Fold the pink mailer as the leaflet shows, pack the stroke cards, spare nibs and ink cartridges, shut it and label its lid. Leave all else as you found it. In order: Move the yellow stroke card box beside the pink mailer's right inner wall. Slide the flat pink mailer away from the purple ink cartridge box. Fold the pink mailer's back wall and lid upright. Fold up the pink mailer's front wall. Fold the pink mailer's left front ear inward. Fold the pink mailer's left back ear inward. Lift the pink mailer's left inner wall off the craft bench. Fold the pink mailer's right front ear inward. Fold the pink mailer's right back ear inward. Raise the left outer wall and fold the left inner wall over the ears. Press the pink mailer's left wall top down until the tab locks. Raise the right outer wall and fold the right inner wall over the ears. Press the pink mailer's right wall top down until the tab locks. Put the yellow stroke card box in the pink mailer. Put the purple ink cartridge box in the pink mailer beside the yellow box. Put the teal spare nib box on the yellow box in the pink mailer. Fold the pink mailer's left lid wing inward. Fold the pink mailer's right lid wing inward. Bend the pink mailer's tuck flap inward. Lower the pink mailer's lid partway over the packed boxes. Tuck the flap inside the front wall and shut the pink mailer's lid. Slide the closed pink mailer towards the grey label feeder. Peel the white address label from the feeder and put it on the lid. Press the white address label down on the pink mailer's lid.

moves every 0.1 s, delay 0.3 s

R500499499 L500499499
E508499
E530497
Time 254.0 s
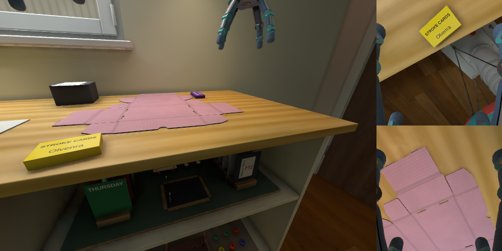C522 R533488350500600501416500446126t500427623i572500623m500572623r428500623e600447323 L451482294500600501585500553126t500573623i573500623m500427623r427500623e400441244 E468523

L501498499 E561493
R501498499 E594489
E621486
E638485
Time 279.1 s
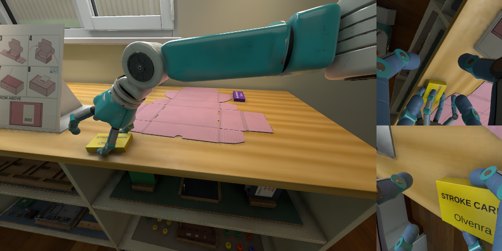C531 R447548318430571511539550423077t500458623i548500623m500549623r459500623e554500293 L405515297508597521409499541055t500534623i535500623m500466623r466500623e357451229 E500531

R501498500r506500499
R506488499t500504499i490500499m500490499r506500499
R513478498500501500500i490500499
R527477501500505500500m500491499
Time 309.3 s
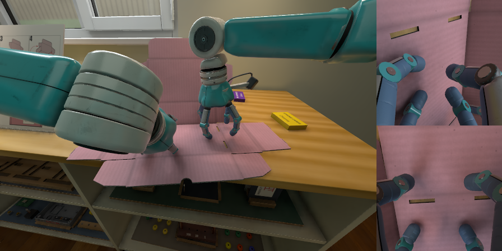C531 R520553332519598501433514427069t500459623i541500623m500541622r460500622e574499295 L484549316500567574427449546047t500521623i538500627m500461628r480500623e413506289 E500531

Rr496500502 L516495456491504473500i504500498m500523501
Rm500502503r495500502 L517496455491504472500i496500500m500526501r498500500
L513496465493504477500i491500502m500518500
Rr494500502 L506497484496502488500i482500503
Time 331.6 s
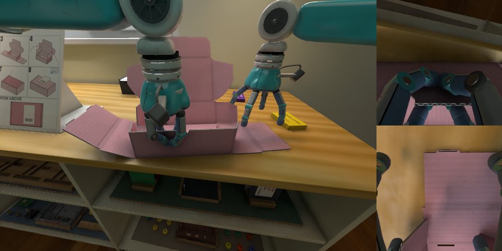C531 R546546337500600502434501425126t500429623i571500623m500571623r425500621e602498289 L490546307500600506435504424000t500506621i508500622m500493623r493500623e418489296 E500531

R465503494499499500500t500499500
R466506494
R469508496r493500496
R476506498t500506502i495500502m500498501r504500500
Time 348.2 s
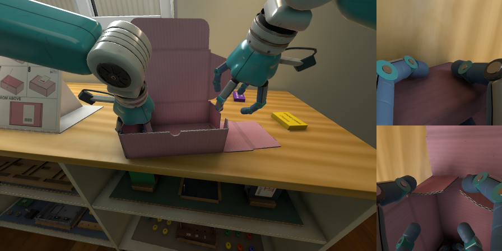C531 R524530326487586550428526436064t500461623i539500623m500539623r461500623e601503287 L466551331478582554429449549028t500525622i524500621m500483620r489500620e409488293 E500531

R506490505492514512500
R512487506489519515500
R517487510490520515500
R516491521493515510500
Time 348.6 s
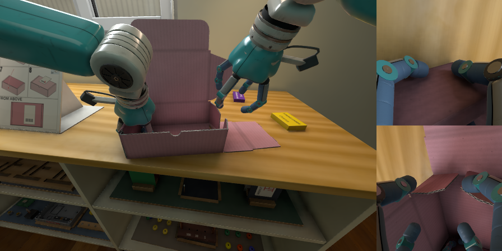C531 R526528327483587546419515443064t500461623i539500623m500539623r461500623e602504287 L466552332479583551429450551029t500526622i523500620m500483620r490500620e409488294 E500531

R511494534496508505500
R504498542
R498503544
R493506540500500500500
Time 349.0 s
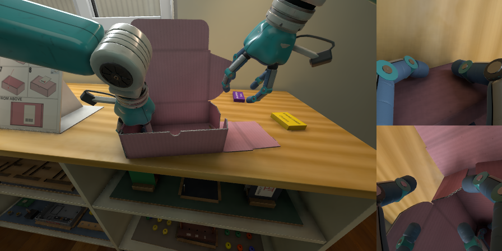C531 R531524333479589540408496461064t500461623i539500623m500539623r461500623e605504285 L466552332479583551429451551029t500526622i523500620m500483620r490500620e409488294 E500531

R495506529
R509504508
R524504489
R534507480r497500500
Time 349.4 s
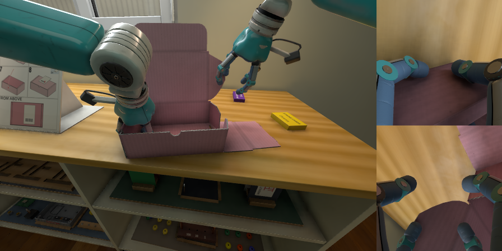C531 R530526351478589540408494462064t500461623i539500623m500539623r463500623e598501290 L466552332479583551429451551029t500526622i523500620m500483620r490500620e409488294 E500531

R537510478r499500500
R538512479
R533511482
R518506490
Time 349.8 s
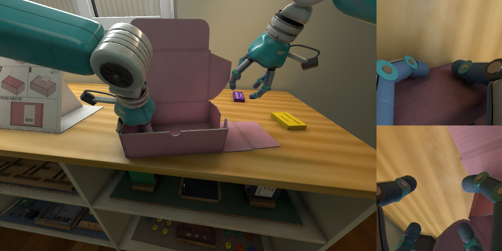C531 R541528346478589540407494462064t500461623i539500623m500539623r461500623e606503285 L466552332479583551429451551029t500526622i523500620m500483620r490500620e409488294 E500531

R505502498
hold
hold
hold
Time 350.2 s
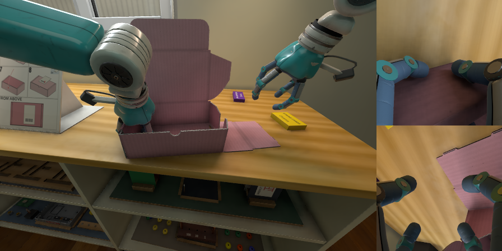C531 R552532339478589540408494462064t500461623i539500623m500539623r461500623e619505275 L466552332479583551429451551029t500526622i523500620m500483620r490500620e409488294 E500531

hold
hold
R499500502
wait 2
L495506498504499500500
L491500497504498500500t500490496i488500495m500511495r512500493
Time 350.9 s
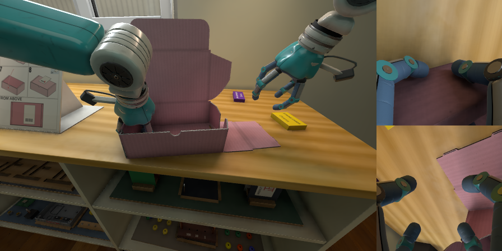C531 R552532340478589540408494462064t500461623i539500623m500539623r461500623e619505275 L466552332479583551429451551029t500526622i523500620m500483620r490500620e409488294 E500531

L492499497505498500500t500479490i473500485m500525484r526500480
Lt500475484i468500477m500531475r533500468
Li472500481m500525480
L499501499
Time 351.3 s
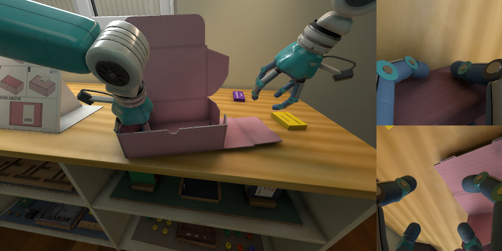C531 R552532340478589540408494462064t500461623i539500623m500539623r461500623e619505274 L464552331478583551428451549020t500522620i518500619m500488617r491500619e407488292 E500531

hold
Li473500480
hold
hold
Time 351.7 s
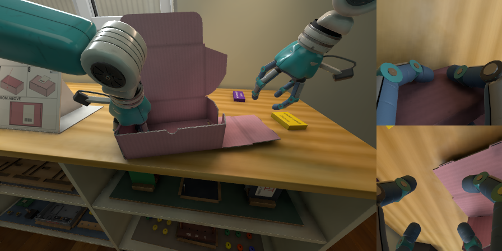C531 R552532340478589540408494462064t500461623i539500623m500539623r461500623e619505275 L464552331478582553428450547015t500519619i517500618m500491616r492500619e407488293 E500531

L500502499502502497500t500483490i479500487m499518487r526500478
L501502499502503494500t500488494i485500492m499512492r520500484
L501503499503503493500t500491496i489501495m499508496r517501488
L501503500503502493500t500494497i492501496m499505497r514501490
L501503500503502495500t500495497i494501497m498502499r512501492
L501503499503501498500t500496498i495501498m498500500r510501494
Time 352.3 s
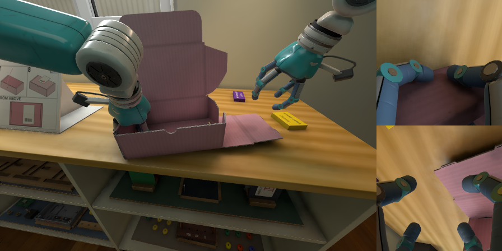C531 R552532340478589540408494462064t500461623i539500623m500539623r461500623e619505275 L464552331482583553426453549015t500520620i517500619m500491616r492500619e405488292 E500531

Lt500497498i496501498m498498500r509501494
Lt500497499i497501499m500499500r508501495
R499499499499499499500t500497500i503500500m500503500r497500500 Lt500494497i492501497m500504498r512501492
R492503494494492492500 L500503499503499502500t500484491i479501487m500517488r523501480
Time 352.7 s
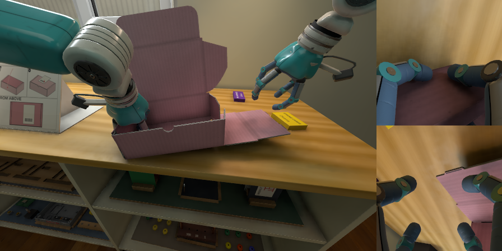C531 R552532340478589540408494462064t500461623i539500623m500539623r461500623e619505275 L465552331489584554424458550016t500521620i519500619m500491616r493500619e402488291 E500531

R484507488488484486500r498500500 L500502499502499504500t500478485i470501479m500524480r530501470
R481509487486481483500 L500502499502499505500i471501479
R480510487486481482500 L501501499502498505500i471501479r530501469
R479510487485481482500 L500500499502498505500i471501479m500523480
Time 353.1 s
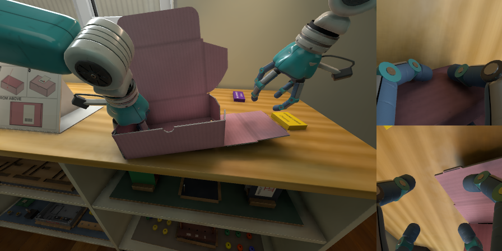C531 R550534338483593532411499455069t500459623i541500623m500541623r459500623e614503280 L465552331487584553425456550014t500519620i518500619m500492616r493500619e403488291 E500531

R478512487486481483500e463486523 L500499499502499504500t500484491i477501486m500518486r525501479
R480521490490486485500e467488518 Lt500494497i491500496m500507496r510500494
R484529493494492487500e471493512 Lt500501500i501500500m500499500r499500500
R491526496498497493500e482501505 L499499499i500500499
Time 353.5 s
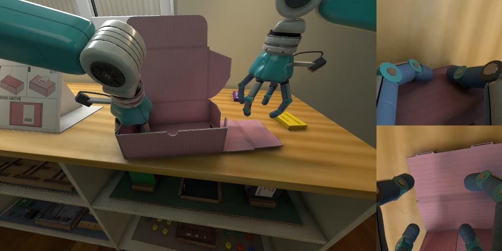C531 R543538332501599511426508433070t500458623i541500623m500541623r459500623e603499288 L465552331480583552427452548013t500519619i518500619m500492616r493500618e407488293 E500531

R496519499500499498500e493506500 L499499499501501498500i499500500
R500518498 L498498498501501496500
R499516499 L496497498501502495500m500501500r501500500
R501512498 L496497499501502496500t500498499r502500499
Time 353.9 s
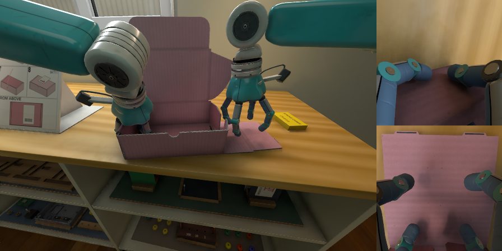C531 R537550329519598502439513422070t500458623i541500623m500541623r459500623e590497293 L465552331478582553428450548017t500521620i519500619m500491616r491500619e407488293 E500531

R501511498r498500501 Li497500498m500503499
Rm500501502r497500502 Lm500503498r503500498
Lt500498499i496500497m500503498
Rm500502502 Lt500502500i500500498m500499499r499500499
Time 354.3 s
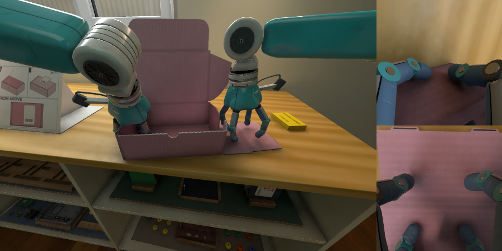C531 R536553330517598503439513422069t500458623i541500623m500541622r460500622e590498293 L465551331483583553425454548018t500521620i520500620m500489617r490500620e404488292 E500531

L497498500501502499500t500512502i509500501m500484503r481500502
Rm500502503r496500503 L496498499501503498500t500516503i514500502m500477505r474500502
L496498498i514500503m500475505r475500502
Rr495500503 L497499497500502498500t500499502i501500503m500488504r499500502
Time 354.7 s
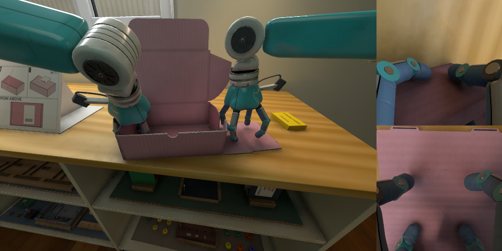C531 R536553330517599503439512422069t500458623i541500623m500541622r460500622e590498293 L465551330483583553425454548025t500524620i522500619m500486617r486500620e404488292 E500531

L498500499500502499500t500497501i498500502r502500502
Rm500503502r494500502 L499501500t500496500m500498501r503500501
Lt500495500i495500500m500499500r505500500
Rm500504502r493500502 Lt500495500i495500500r505500500
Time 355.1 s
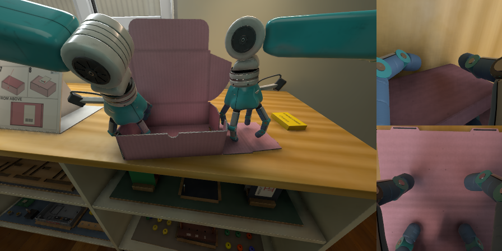C531 R536553330517599503439512422069t500458623i541500623m500541623r460500623e591498293 L464551330486583554426455550052t500532623i531500623m500466623r470500623e402488291 E500531

Lt500495500i495500500r505500500
Lt500495500i495500500r505500500
Rr492500502 L499501500t500495500i495500500r501500500
Rm500505502 Lt500495500i495500500
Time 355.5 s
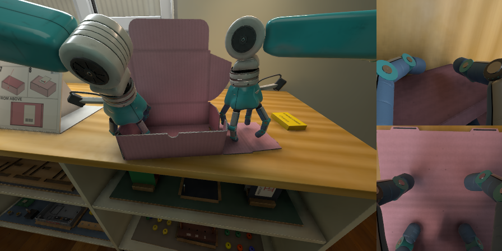C531 R536553330516599503439512422069t500458623i541500623m500541623r460500623e591498293 L464551330486583554426455550047t500527623i526500623m500466623r474500623e402488291 E500531

Rr491500502 L499502500501500500500t500495500i495500500
Lt500495500i495500500
L500502500t500495500i495500500
Rm500506501r490500501 Lt500495500i494500500
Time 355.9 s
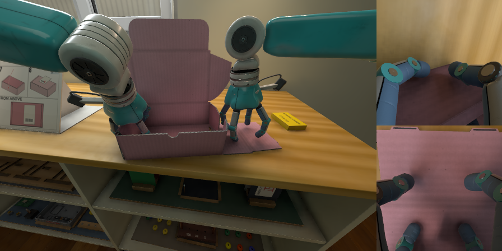C531 R536553330516599503439512422069t500458623i541500623m500541623r460500623e591498293 L464551330486583554426455550041t500521623i521500623m500466623r474500624e402488291 E500531

Lt500495500i494500500
Rr489500501 Lt500499500i494500500
Rm500507502 Lt500499499i497500499m500501500r503500499
Lt500486492i480500488m500521494r522500490
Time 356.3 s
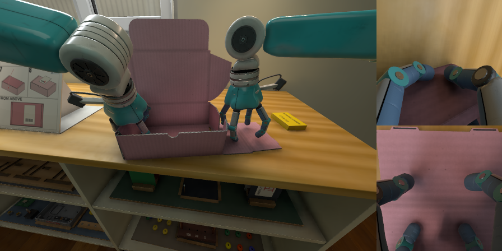C531 R536553330516599503439512422069t500458623i541500623m500541623r460500623e591498293 L464551330486583554426455550036t500516623i516500624m500466623r474500624e402488291 E500531

Rr488500501 Lt500474483i466500472m500537482r537500476
L500502500501500501500t500470475i460500458m500542471r542500465
L501501499501500502500t500474478i464500462m500526481r534500472
Rm500508502r487500501 L500500499500500503500t500475479
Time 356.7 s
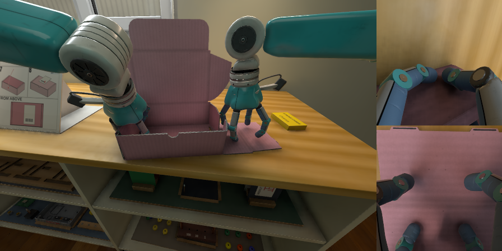C531 R536553330517599503439512422069t500458623i541500623m500541623r460500623e591498293 L463551330486583554426455550013t500509621i509500621m500483618r484500620e402488291 E500531

L499500499500499504500i465500463
L499501499501499505500m500527481
Rr486500501 L498501500501498505500r533500473
Rm500509502
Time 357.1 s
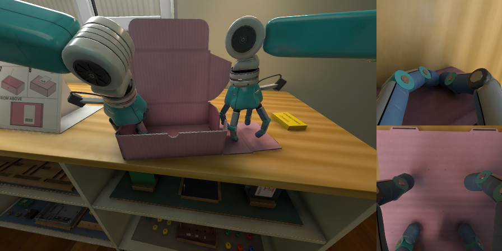C531 R536553330517599502439512422069t500458623i541500623m500541623r460500623e591498293 L463551330483583553427453550012t500509620i508500621m500483618r484500620e403488292 E500531

hold
Rr485500501
Rm500510502 L498501500501499504500
Li465501463m501527480r533501473
Rr484500501
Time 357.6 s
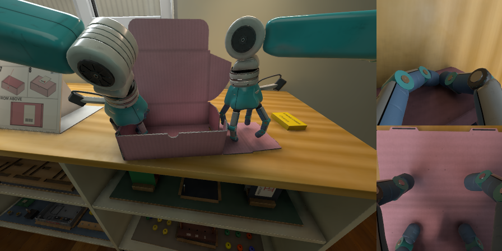C531 R536553330517599502439512422069t500458623i541500623m500541623r460500623e591498293 L463551330482583553428452550012t500509620i508500621m500483618r484500620e404488292 E500531

Lt500477482i467501467m501525483r531501477
Rm500511502 L498502499t500482487i472501476m502519489r524502485
Rr483500501 L498503499501498503500t500487492i478502484m502511494r517502491
L498507499502498504500t501490494i482502488m502507497r512502494
Rm500512502 L498511500503498504500t501492495i485502490m502504498r509502496
Rr482500501 L498515500503498503500t500493495i487500491m500501500r510500494
L499519501504498503500t500494496i488500493m500500501r509500496
Rr482500501 L499519501t500495497i490500494m500499501r508500496
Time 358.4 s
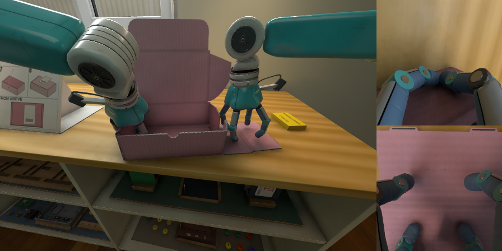C531 R536553330517599503439512422069t500458623i541500623m500541623r459500623e591498293 L463551330481582554428451549014t500510621i509500621m500482618r484500620e404488292 E500531

Lm500498501r507500497
Rm500513501 Lt500496498i492500495m500498501r506500497
Lm500497501
Rm500514501 L499517501t500497499i494500497m500496502r505500499
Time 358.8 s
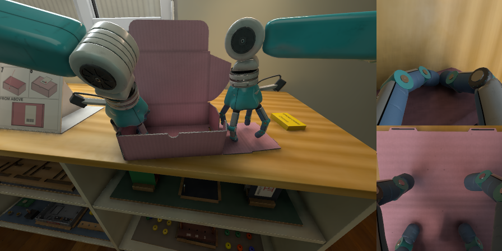C531 R536553330517599503438513422069t500458623i541500623m500540623r459500623e591498294 L463552330481582554428451549015t500510621i509500621m500481618r483500620e404488292 E500531

L499510500503498506500t500498500i496500498m500494503r503500500
L499503500502497508500t500499500i497500499m500494502r502500500
Rm500515501r482500501 L500502500503497506500t500501500i499500499m500495501r502500499
Li499500500m500496501r502500499
L500507501r501500500
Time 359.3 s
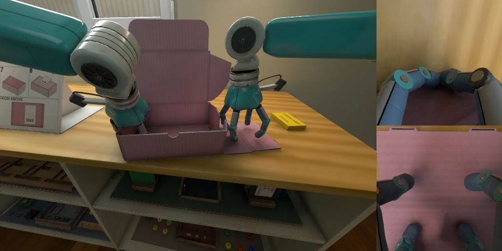C531 R536553330517599503439513422069t500458623i541500623m500541623r459500623e591498293 L463551330478583552430450550019t500510621i508500621m500477621r481500621e406488293 E500531

Rm500515501 L500511501504498502500i501500500m500498501
L500514501504498502500t500501501
Rm500516501r481500500 L500518501505498502500m500498500
R500501502500500500500 L500500502500500500500
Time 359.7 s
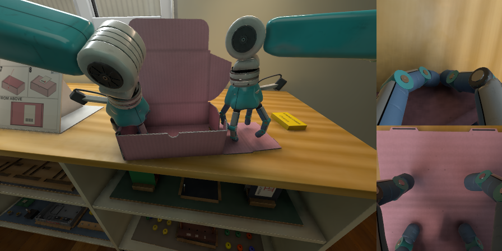C531 R536553330517599503439513422069t500458623i541500623m500541623r459500623e591498293 L463551330476581553430448549025t500511621i508500621m500472622r480500621e407488293 E500531

hold
Rr488500499 Lt500499500i499500500m500501500
Rm500507500r496500500 L500500499
Rm500506500r502500500 Lr501500500
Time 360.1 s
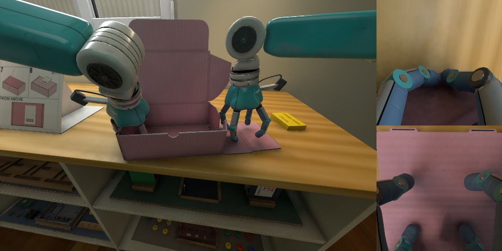C531 R536552330515599503439512422076t500458623i541500623m500548624r448500624e591498293 L463551330478584550430451552027t500512622i510500621m500471622r481500622e406487292 E500531

Rm500504500r512500500 Lt500499500i498500500
Rm500503500r515500500
Rm500502499r515500499 Lr501500500
R500502499m500501499
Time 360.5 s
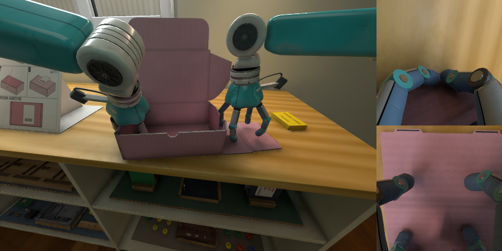C531 R536552330516599503439512422077t500458623i541500623m500548624r443500624e591498293 L463551330476582552430449550026t500511622i509500621m500472622r481500622e406487292 E500531

Rm500499500r503500500
hold
R501502499m500498501 L500503499
R501508497500501498500m500497501 L500511500504499502500
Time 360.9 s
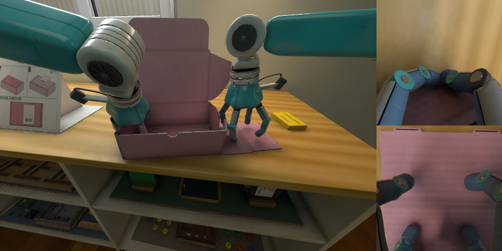C531 R536553330516599503439512422076t500458623i541500623m500547623r459500623e591498293 L463551330476582552430448550025t500511622i509500622m500472622r481500622e406488293 E500531

R502514496499501496500m500496501 L499517501506498503500
R503514496m500496501 L498518500505499503500
hold
R504514498m500497502 L498518500505499502500
Rm500496502 L498517501
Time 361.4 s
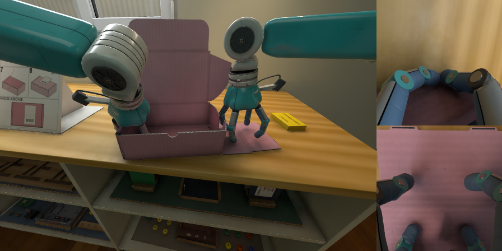C531 R536553330517598503438513422073t500458623i541500623m500544622r459500622e590499294 L463552331475581553431446548025t500511622i509500622m500472622r482500622e408489294 E500531

R504511499t500505500i495500500m500494501r505500501
R505500499499500497500 Li499500500
R507489499498503500500t500505500 Lt500501500i501500500m500499500r499500500
R509485500496509509500t500504500i496500500m500495500r505500500 Lt500503500i503500500m500497500r497500500
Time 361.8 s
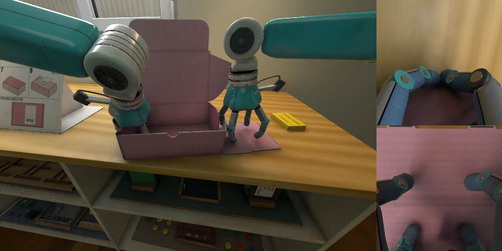C531 R535553330516599502438512423071t500458623i541500623m500543622r459500622e590499294 L463552331475582552431447549025t500511622i509500622m500472622r482500622e408489294 E500531

R511487501493515518500t500501500i498500500m500498500r502500500 Lt500504500i504500500m500495500r496500500
R514490501491518522500t500511497i485500496m500484496r515500496 Lt500506500i506500500m500494500r494500500
R515491501491518523500t500501500i499500500m500498500r502500500 L498514500506499501500t500509500i513500501m500491501r494500501
R515492501491518524500t500508499i489500498m500489498r511500498 L498504499504499499500t500512501i515500501m500485502r492500501
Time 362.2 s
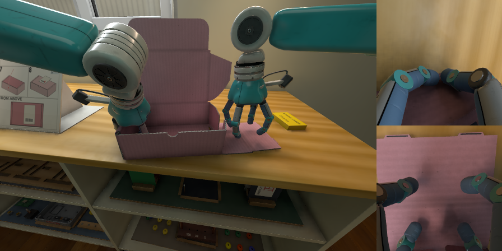C531 R538549328511599498432506426061t500464623i537500623m500538623r463500623e594498292 L463552330475582552431447549026t500512622i510500621m500472622r481500622e407488293 E500531

R517492501491518524500t500495502i506500502m500505502r495500502 L499495498500499497500t500509501i511500501m500483502r495500501
R518492500492518523500t500496501r495500501 L502493494492499498500t500513501i514500501m500473501r489500501
R519492498492518523500 L504495490483498499500t500518500i519500501m500464498r482500501
R520493498491518523500 L504498488478497499500t500524500i525500501m500457494r476500501
